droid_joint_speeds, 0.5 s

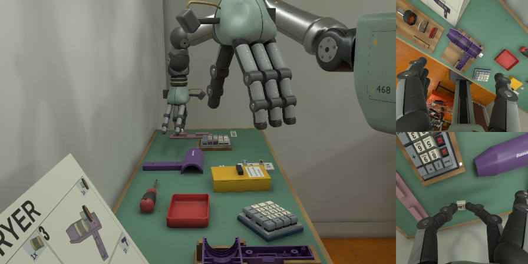R joints 5 114 -31 86 -65 26 39, 335 -701 80, 1 0 -100, 70 71 1, 14, tips 0 -18 145, 23 98 133, 0 14 146, -23 97 133. L joints 136 -2 -134 62 -77 60 -128, 607 65 303, 0 0 -100, 0 -100 0, 126, tips 0 76 145, 23 -74 147, 0 -74 147, -23 -74 147. Torso joints 632. Base. Camera 921 519 407, -46 -85 -25, -88 48 -2

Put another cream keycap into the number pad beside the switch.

[0.31, 0.42, -0.61, 0.57, 0.48, 0.07, -1.36, 0.92, 0.000, 0.000, 0.000, 0.000, 0.000, 0.000, 0.000, 0.000, 0.000, 0.000, 0.000, 0.000, 0.00, 0.00, 0.00, 0.00, 0.00, 0.00, 0.00, 0.00, 0.000, 0.000, 0.000, 0.000, 0.000, 0.000, 0.000, 0.000, 0.000, 0.000, 0.000, 0.000, 0.001, 0.000, 0.000, 0.000]
